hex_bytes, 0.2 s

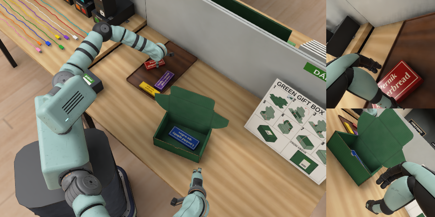R 117 1192 389, 5 97 25, 21 -26 94, 36, tips 13 15 104, 17 63 105, 4 64 105. L -61 1317 1124, 0 100 0, 38 0 -93, 80, tips 13 7 104, 18 -86 105, 3 -86 105. Base. Camera 1356, -1 85 52, 100 1 0

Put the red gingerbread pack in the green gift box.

8008008008008008008BD8008008008008008008008008007FC8028558017FF7F12518047948038028597FF7FF867802800800800
